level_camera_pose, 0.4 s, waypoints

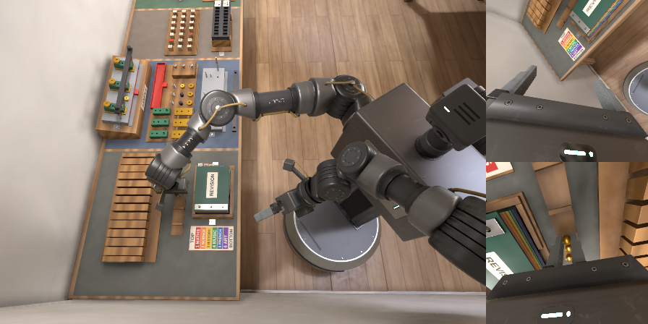R -278 1032 302, 0 100 0, -100 0 1, 15. L 59 778 176, -60 78 -15, 68 61 41, 110. Base. Camera 1063, -3 92 38, 100 3 0
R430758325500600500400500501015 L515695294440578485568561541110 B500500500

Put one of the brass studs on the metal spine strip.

R443739321500600500400500501000
